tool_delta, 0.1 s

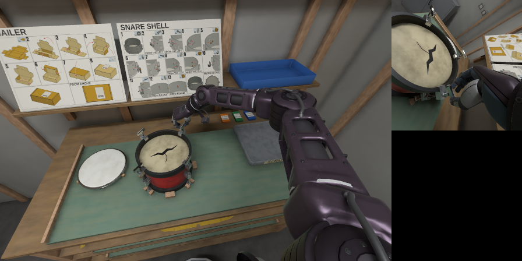R -59 481 497, -1 97 24, -100 0 -2, 14, tips 9 26 103, 21 52 105, 5 53 105, -8 34 55, -18 33 50. Base. Head -22 46. Camera 703, 0 72 69, 100 0 0

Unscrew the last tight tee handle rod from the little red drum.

R496499486502502507497t501501500i499496499m500500500r500500499l500500500 B500500500 E501500
